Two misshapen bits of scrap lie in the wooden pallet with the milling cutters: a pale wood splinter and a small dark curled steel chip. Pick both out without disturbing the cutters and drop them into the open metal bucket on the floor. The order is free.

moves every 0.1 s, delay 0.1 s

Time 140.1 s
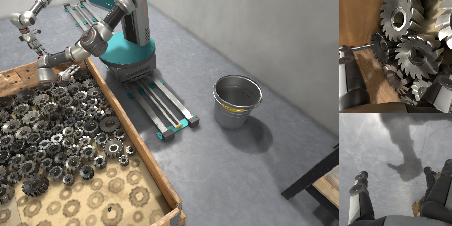C550 R244721590500600500580500440126t500424645i523602629m500574647r477602629e282643664 L341724505522573564475568431126t500601625i523402633m500397628r477400631e402639480

hold
hold
L500500500499497500500
L500501499497494500500
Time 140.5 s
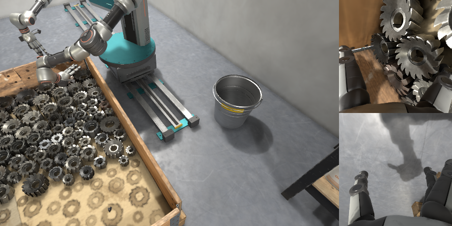C550 R244721590500600500580500440126t500424645i523602629m500574647r477602629e282643664 L341724505522573564476568431126t500601625i523402633m500397628r477400631e402640480

L501502499496492501500
L502502499497492501500
L501503499498493501500e511497490
L500503499498495501500
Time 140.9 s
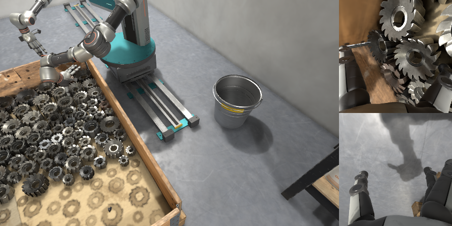C550 R244721590500600500580500440126t500424645i523602629m500574647r477602629e282643664 L341725504514577563484564425126t500601625i523402633m500397628r477400631e407639475

L500502499
L500502500500499500500
hold
L498500500
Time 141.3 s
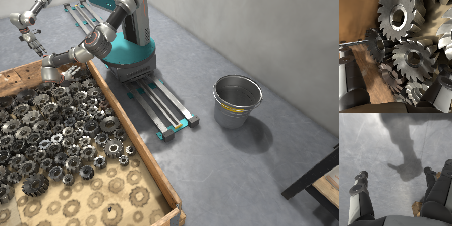C550 R244721590500600500580500440126t500424645i523602629m500574647r477602629e282643664 L341726504511578562486563423126t500601625i523402633m500397628r477400631e409639474

L497500500
L496500501t500502499
L496500502
L497500501
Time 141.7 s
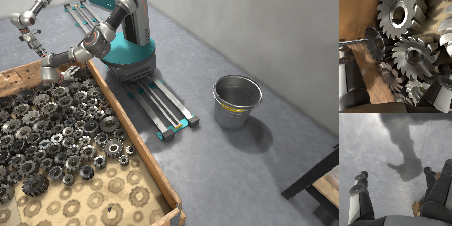C550 R244721590500600500580500440126t500424645i523602629m500574647r477602629e282643664 L339726504511578562486563424126t500602625i523402633m500397628r477400631e408639475

hold
hold
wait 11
Lt500499500
hold
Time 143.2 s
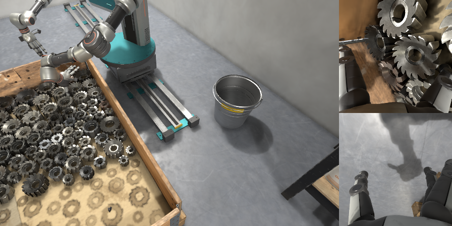C550 R244721590500600500580500440126t500424645i523602629m500574647r477602629e282643664 L339726504511578562486563424126t500603625i523402633m500397628r477400631e407639475

hold
Lt500501500
hold
L499497500
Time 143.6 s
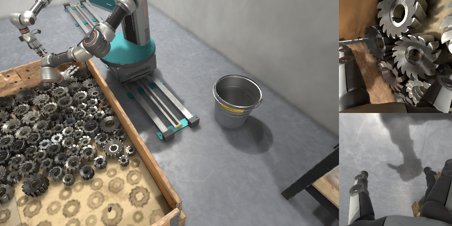C550 R244721590500600500580500440126t500424645i523602629m500574647r477602629e282643664 L339726504511578562486563424126t500602625i523402633m500397628r477400631e407639475

L500494500
L501487500499501500500
L502481500498502501500
L502479501497503501500
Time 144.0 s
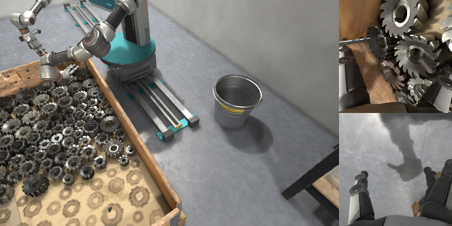C550 R244721590500600500580500440126t500424645i523602629m500574647r477602629e282643664 L339721504512578561485562423126t500603625i523402633m500397628r477400631e409636472

L502481500498503500500
L502484500499502500500e501487493
L502487500499502500500
L501493500499501500500
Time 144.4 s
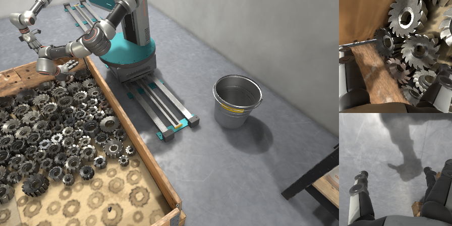C550 R244721590500600500580500440126t500424645i523602629m500574647r477602629e282643664 L340713505513581558482559422126t500603625i523402633m500397628r477400631e410630469

hold
hold
L500501499499500500500t500496504i500500498m500504503r500502500
L500502498498501501500t500490508i500506501m500511506r500508503
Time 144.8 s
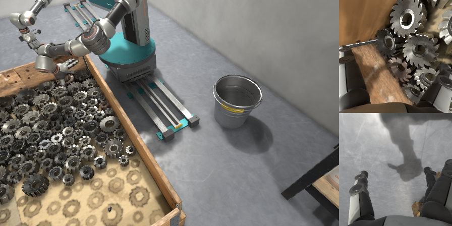C550 R244721590500600500580500440126t500424645i523602629m500574647r477602629e282643664 L340713504514581557481558421126t500602625i523401633m500398629r477400631e411630468

L500502497497501501500t500487511i500510504m500513508r500511506
L500502496496501501500t500487511i500508504m500511507r500509505
L500502496495501501500t500488509i500509506m500511507r500510506
L500502496495502501500t500493505i500505504m500506505
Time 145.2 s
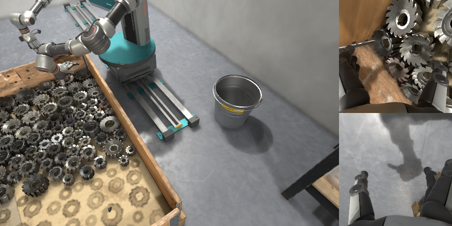C550 R244721590500600500580500440126t500424645i523602629m500574647r477602629e282643664 L340714503513585552479553418126t500589637i523412638m500412638r477412638e411629468

L500503496495502501500t500493504i500505503m500506504r500506504
L500503496495501502500i500505503m500505503r500504503
L500502496495501502500t500499500i500501500m500502501r500499499
L500502497496501501500t500494503i500503501m500504502r500501500
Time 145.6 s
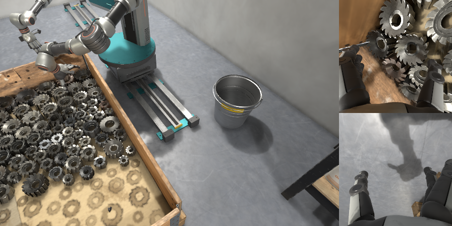C550 R244721590500600500580500440126t500424645i523602629m500574647r477602629e282643664 L340715501512588546476547415126t500584640i523417641m500418642r477417642e411628467

L500502497497501501500t500499501i500501501m500501501r500502502
L500501498497501501500t500497502i500501501m500503502r500502502
Lt500488505i500506503m500508503r500508504
L500501500t500501500i500499500m500501500r500502501
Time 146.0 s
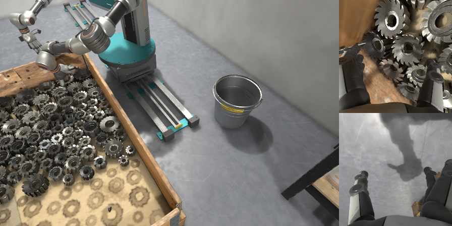C550 R244721590500600500580500440126t500424645i523602629m500574647r477602629e282643664 L340715500512591541474542413126t500579642i523419642m500422644r477420643e411627467

Lt500503499i500500501m500498499
hold
Lr500498499
Li500501500
L500501500499500500500
L501509500497500501500
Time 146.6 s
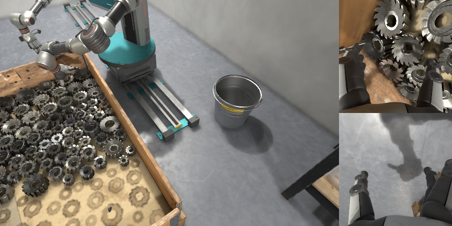C550 R244721590500600500580500440126t500424645i523602629m500574647r477602629e282643664 L340716500512590541474543413126t500582642i523419643m500420643r477420643e411627467

L502516500495500501500
L502518500496500501500
L501515500498500501500e498504503
L501515500
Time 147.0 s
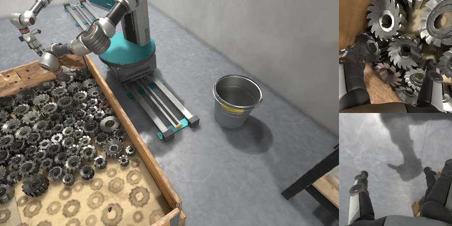C550 R244721590500600500580500440126t500424645i523602629m500574647r477602629e282643664 L341722500510593536474537411126t500582642i523420643m500420643r477419643e411630468

L500514500499500500500
L501515500
L500514499499500501500
L500511500
